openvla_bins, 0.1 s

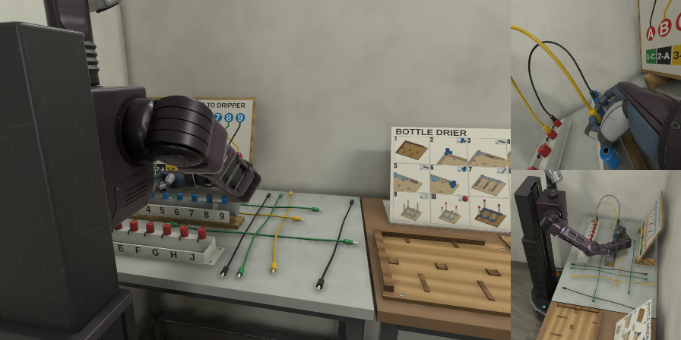R -328 55 1020, -69 46 -55, -70 -25 67, 2, tips 16 28 90, 16 48 92, 6 38 53, -8 36 47, -18 35 43. Base. Camera 420, -1 -96 -27

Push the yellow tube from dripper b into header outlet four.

128 126 127 128 128 128 0 129 131 126 129 126 126 128 128 128 128 128 128 128 128 128 128 128 128
